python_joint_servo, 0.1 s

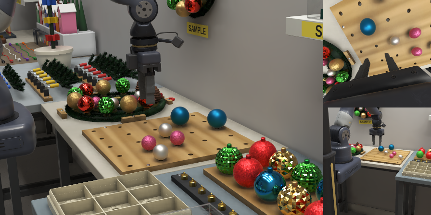R joints 15 33 99 0 48 -11, 449 -105 90, 0 0 -100, -8 -100 0, 47. Torso joints 474. Base. Camera -32 -1342 423, 37 89 -26, 92 -40 -4
arm.servo_j([0.267, 0.570, 1.728, 0.006, 0.842, -0.195])
arm.gripper.move(0.047)
torso.move(0.474)
base.move(0.000, 0.000, 0.000)

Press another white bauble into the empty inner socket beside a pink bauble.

arm.servo_j([0.358, 0.624, 1.648, 0.001, 0.870, -0.249])
